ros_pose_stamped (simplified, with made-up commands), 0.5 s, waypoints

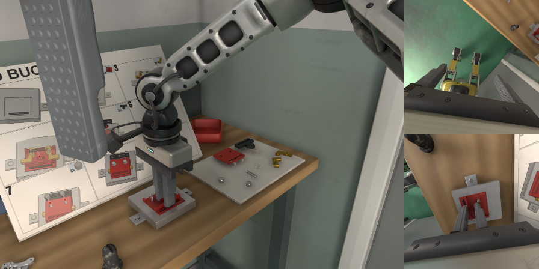R 453 -374 31, 2 3 -100, 93 -36 1, 16. L 278 -22 320, 0 0 -100, 0 -100 0, 110. Camera 180 -6 369, 42 -80 -42, -89 -45 -3
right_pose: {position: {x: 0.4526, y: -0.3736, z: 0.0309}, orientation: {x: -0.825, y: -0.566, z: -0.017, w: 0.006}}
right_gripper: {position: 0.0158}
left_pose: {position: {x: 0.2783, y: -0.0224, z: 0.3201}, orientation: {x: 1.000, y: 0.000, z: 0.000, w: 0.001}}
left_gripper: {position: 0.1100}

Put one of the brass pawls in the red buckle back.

right_pose: {position: {x: 0.4526, y: -0.3736, z: 0.0329}, orientation: {x: -0.823, y: -0.567, z: -0.014, w: 0.004}}
right_gripper: {position: 0.0509}
left_pose: {position: {x: 0.2787, y: -0.0224, z: 0.3200}, orientation: {x: 1.000, y: 0.000, z: 0.000, w: 0.001}}
